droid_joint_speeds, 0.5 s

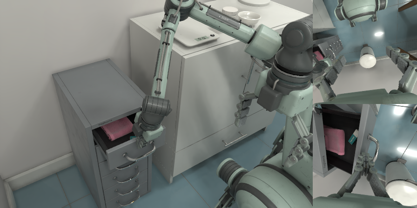R joints -58 131 37 110 87 -74 53, 500 -356 592, 0 -35 -94, 0 94 -35, 0. L joints 120 22 -85 104 121 -98 86, 407 -5 870, 0 0 -100, 0 100 0, 116. Torso joints 129. Camera 809 192 1283, -43 -64 -63, -84 54 2

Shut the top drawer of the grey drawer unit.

[0.23, -0.19, -0.36, -0.13, -0.11, 0.10, -0.33, 1.00, 0.00, 0.00, 0.00, 0.00, 0.00, 0.00, 0.00, 0.00, -0.002]
